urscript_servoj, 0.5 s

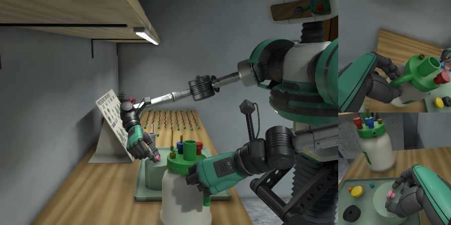R joints 69 35 -74 53 127 -85 -44, 491 -148 109, -63 27 -73, 40 92 0, 18, tips 15 23 125, 15 71 125, 6 43 74, -10 40 66, -21 39 60. L joints 7 93 -27 125 116 -17 31, 416 194 180, -6 -82 -57, -98 -5 17, 21, tips 15 -29 124, 24 -65 125, 6 -65 125, -10 -41 66, -22 -40 59. Torso joints 282. Base. Camera 622 859 474, -17 -96 -20, -98 17 1
servoj([1.2019, 0.6156, -1.2872, 0.9294, 2.2185, -1.4761, -0.7596]) # right
rq_move(206) # right
set_thumb([0.015, 0.023, 0.125]) # right
set_index([0.015, 0.071, 0.125]) # right
set_middle([0.006, 0.043, 0.074]) # right
set_ring([-0.010, 0.040, 0.066]) # right
set_little([-0.021, 0.039, 0.060]) # right
servoj([0.1268, 1.6170, -0.4692, 2.1795, 2.0281, -0.2910, 0.5437]) # left
rq_move(199) # left
set_thumb([0.015, -0.029, 0.124]) # left
set_index([0.024, -0.065, 0.125]) # left
set_middle([0.006, -0.065, 0.125]) # left
set_ring([-0.010, -0.041, 0.066]) # left
set_little([-0.022, -0.040, 0.059]) # left
set_torso([0.282])
set_base([0.000, 0.000, 0.0000])

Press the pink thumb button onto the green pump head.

servoj([1.1994, 0.8521, -1.2991, 1.4275, 1.9884, -1.1462, -0.6480]) # right
rq_move(205) # right
set_index([0.015, 0.070, 0.125]) # right
servoj([0.1268, 1.6184, -0.4697, 2.1804, 2.0283, -0.2898, 0.5439]) # left
set_thumb([0.015, -0.028, 0.124]) # left
set_ring([-0.010, -0.041, 0.065]) # left
set_base([0.000, 0.000, 0.0002])
